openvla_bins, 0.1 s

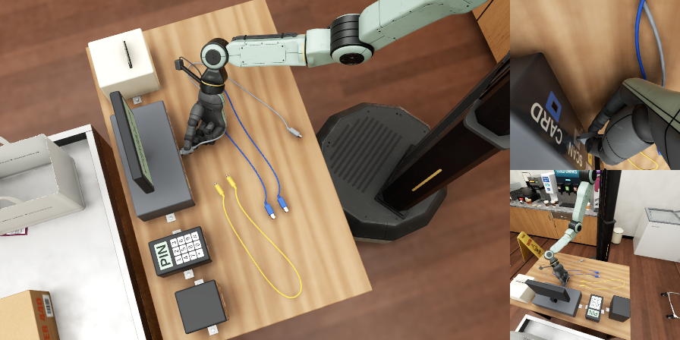R -178 -65 1439, -45 88 -12, 33 29 90, 0, tips 17 45 148, 21 69 151, 9 54 76, -14 52 68. Base. Camera 1423, 0 -25 -97

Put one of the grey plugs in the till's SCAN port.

128 128 128 128 128 128 0 129 131 126 129 125 126 128 128 128 128 128 128 128 128 128
